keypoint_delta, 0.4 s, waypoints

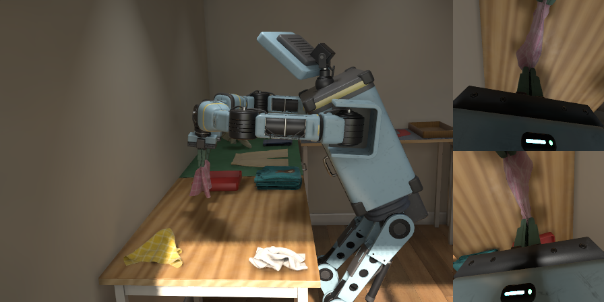R -113 434 1829, -16 99 -6, -98 -15 14, 3. L -127 435 1713, -12 99 9, 98 13 -14, 2. Base. Camera 1430, -1 22 98, 100 6 0

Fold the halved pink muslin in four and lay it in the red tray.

R501500501495499500504500498 L501500500495499501504500500 B502435499
